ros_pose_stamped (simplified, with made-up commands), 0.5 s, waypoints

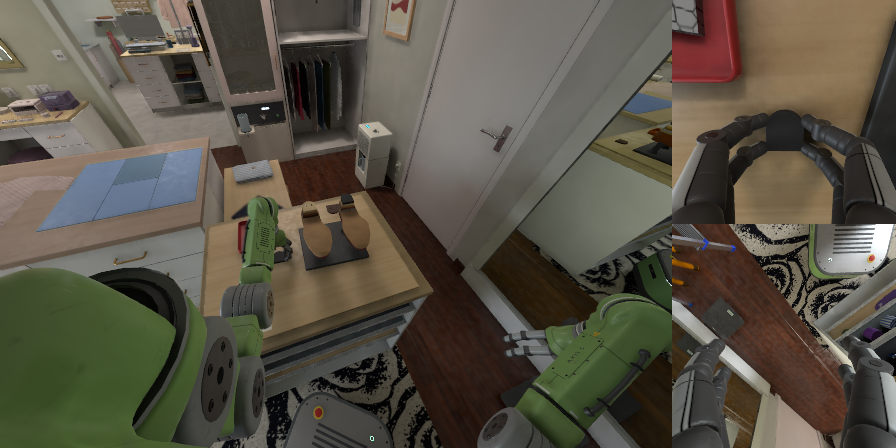R 422 -421 99, 0 0 -100, 0 100 0, 126, tips 18 -74 147, 18 74 147, -18 74 147, -18 -74 147. L 508 413 24, 0 0 -100, 58 -82 0, 34, tips 18 26 146, 18 -24 146, -18 -26 146, -18 28 146. Base. Head 20 47. Camera 108 27 756, 64 23 -73, 34 -94 0
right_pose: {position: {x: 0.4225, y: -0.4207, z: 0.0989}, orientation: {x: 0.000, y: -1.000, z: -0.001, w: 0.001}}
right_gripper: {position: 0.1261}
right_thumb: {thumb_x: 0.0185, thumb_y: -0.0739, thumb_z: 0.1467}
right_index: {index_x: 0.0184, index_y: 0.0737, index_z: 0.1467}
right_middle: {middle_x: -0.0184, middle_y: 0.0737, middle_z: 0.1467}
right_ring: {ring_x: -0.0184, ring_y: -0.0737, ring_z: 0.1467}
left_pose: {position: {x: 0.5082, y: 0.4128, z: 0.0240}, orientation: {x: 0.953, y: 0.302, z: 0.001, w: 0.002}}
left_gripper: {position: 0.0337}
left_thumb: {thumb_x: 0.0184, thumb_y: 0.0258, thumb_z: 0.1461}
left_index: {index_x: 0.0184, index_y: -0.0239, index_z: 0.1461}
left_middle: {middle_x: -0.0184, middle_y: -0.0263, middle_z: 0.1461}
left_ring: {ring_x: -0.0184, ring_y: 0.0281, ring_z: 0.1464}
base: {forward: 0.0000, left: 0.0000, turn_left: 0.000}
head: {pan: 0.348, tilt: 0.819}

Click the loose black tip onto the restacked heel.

right_pose: {position: {x: 0.4223, y: -0.4199, z: 0.0993}, orientation: {x: 0.000, y: -1.000, z: -0.001, w: 0.000}}
right_index: {index_x: 0.0184, index_y: 0.0736, index_z: 0.1467}
right_middle: {middle_x: -0.0184, middle_y: 0.0736, middle_z: 0.1467}
right_ring: {ring_x: -0.0184, ring_y: -0.0736, ring_z: 0.1467}
left_pose: {position: {x: 0.5210, y: 0.4068, z: 0.0940}, orientation: {x: 0.954, y: 0.301, z: 0.001, w: 0.001}}
left_gripper: {position: 0.0192}
left_thumb: {thumb_x: 0.0182, thumb_y: 0.0149, thumb_z: 0.1427}
left_index: {index_x: 0.0184, index_y: -0.0079, index_z: 0.1406}
left_middle: {middle_x: -0.0184, middle_y: -0.0091, middle_z: 0.1405}
left_ring: {ring_x: -0.0184, ring_y: 0.0090, ring_z: 0.1408}
head: {pan: 0.336, tilt: 0.818}
